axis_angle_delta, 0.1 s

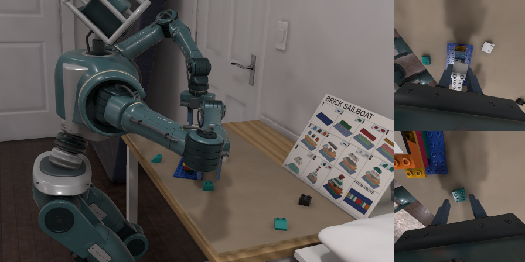R 339 -198 60, 0 1 -100, 97 -24 0, 46. L 356 21 142, 0 0 -100, 86 -51 0, 31. Base. Camera -66 -1416 650, 27 91 -33, 96 -27 5

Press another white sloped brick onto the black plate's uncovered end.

right position: 0.0 0.0 0.0
left position: -0.4 -0.5 -0.4; rotation: -0.01 -0.01 1.00 5.0; gripper: 2.1
